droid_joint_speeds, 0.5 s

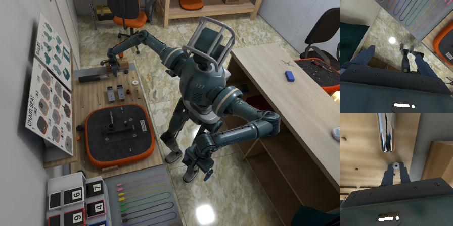R joints 66 95 -108 62 114 -55 -31, 219 -718 29, 0 0 -100, -17 -98 0, 18. L joints -29 130 36 89 124 -91 21, 449 366 385, 0 0 -100, 0 -100 0, 110. Torso joints 448. Base. Camera 850 553 1277, -45 -43 -78, -75 66 7

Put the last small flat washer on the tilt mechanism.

[0.07, 0.21, 0.41, 0.35, -0.39, -0.36, 0.41, 0.88, 0.00, 0.00, 0.00, 0.00, 0.00, 0.00, 0.00, 0.00, 0.000, 0.000, 0.000, 0.000]
